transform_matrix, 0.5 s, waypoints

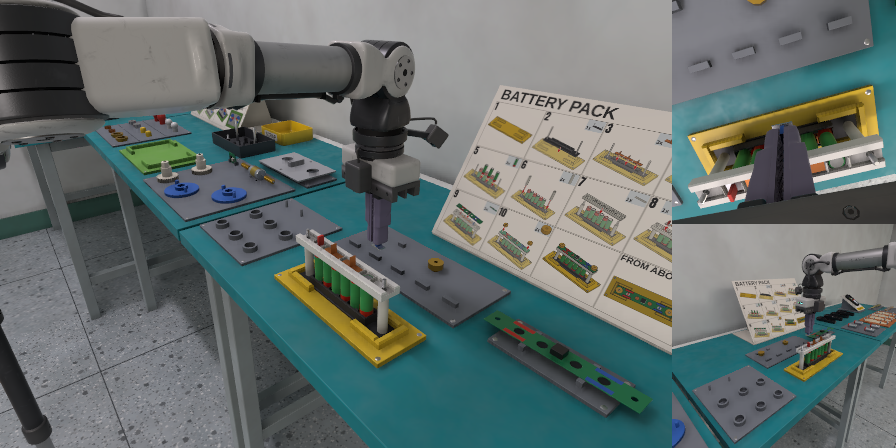R 753 -172 106, 1 0 -100, 24 -97 0, 3. Base. Camera 506 -689 409, 30 84 -45, 94 -34 -1
matrix: 0.971 0.238 0.011 0.753 0.238 -0.971 0.000 -0.172 0.010 0.002 -1.000 0.106; gripper: 0.003
base: 0.000 0.000 0.000

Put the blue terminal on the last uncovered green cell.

matrix: 0.959 0.283 -0.003 0.714 0.283 -0.959 0.004 -0.225 -0.002 -0.005 -1.000 0.110; gripper: 0.000
